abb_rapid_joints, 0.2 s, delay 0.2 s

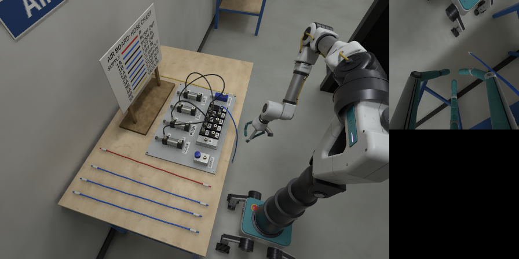R joints 40 74 -119 119 0 -43 78, 245 -345 718, 20 0 -98, 92 34 19, 26, tips 0 -19 199, 17 10 199, -17 10 199. Torso joints 496. Base. Camera 330 417 1841, 18 -53 -83, -95 -31 -1
MoveAbsJ [40.0,74.2,-119.3,118.9,-0.1,-43.1,77.7], vmax, fine, tool0;
g_MoveTo 26.0;
Set_thumb [0.0,-19.3,199.4];
Set_index [16.6,9.9,199.1];
Set_middle [-16.8,9.9,199.5];
Set_torso [496.1];
Set_base [0.0,0.0,0.0];

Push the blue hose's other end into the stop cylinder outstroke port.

MoveAbsJ [37.2,58.6,-118.0,107.9,1.9,-46.3,86.4], vmax, fine, tool0;
g_MoveTo 26.3;
Set_thumb [0.0,-20.0,199.6];
Set_index [16.7,10.0,199.0];
Set_middle [-17.6,9.8,199.2];
Set_torso [497.2];
Set_base [0.0,-0.2,0.0];
